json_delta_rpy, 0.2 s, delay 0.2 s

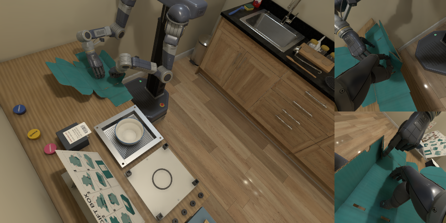R 446 -34 796, 1 1 -100, 0 100 1, 81, tips 16 -3 124, 21 94 125, 5 94 124, -12 95 122, -28 96 107. L 385 120 829, -1 21 -98, -6 98 21, 0, tips 33 -78 94, 29 -112 121, 6 -40 64, -10 -38 59, -22 -38 54. Base. Camera 866 848 1814, -49 -30 -82, -74 64 21

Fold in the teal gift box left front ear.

{"right": {"grip": 0.81}, "left": {"position": {"x": 1.1, "y": 0.1, "z": 0.5}, "index": {"index_x": 0.8, "index_y": 1.1, "index_z": 0.0}}}
